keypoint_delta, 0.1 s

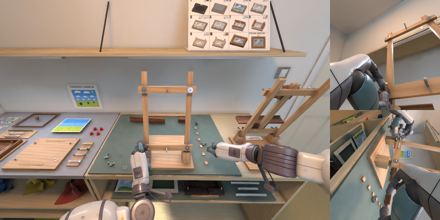R 271 486 458, 17 61 77, -97 -1 23, 20, tips 24 30 133, 25 86 135, 9 54 93. L -97 479 459, 0 26 97, 36 90 -25, 2, tips 25 -42 132, 27 -73 135, 8 -55 81. Base. Head 0 30. Camera 1442, 0 50 87, 100 0 0

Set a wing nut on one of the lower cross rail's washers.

R500500500t500500500i500500500m500500499 L499498502493498501508504499t500498500i500504499m500501501 B500500500
